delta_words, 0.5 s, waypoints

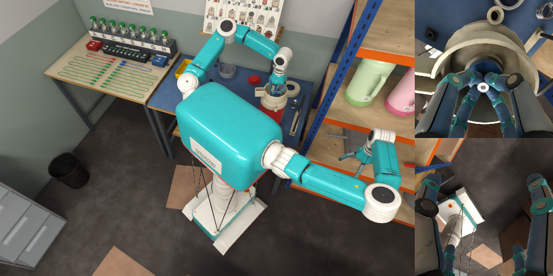R 598 1038 536, 1 100 -1, -48 0 -88, 126, tips 0 -72 124, 72 0 123, 0 73 123, -73 0 123. L 295 988 961, -1 100 0, 59 1 81, 10, tips 0 11 123, 12 0 123, 0 -13 123, -12 0 122. Base. Camera 2019, -5 82 56, 100 6 0

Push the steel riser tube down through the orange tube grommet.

R right 0t500500500i500500500m500500500r500500500 L right 0 tipaway 0 open 7t500504501i504500501m500496501r496500501 B500500500
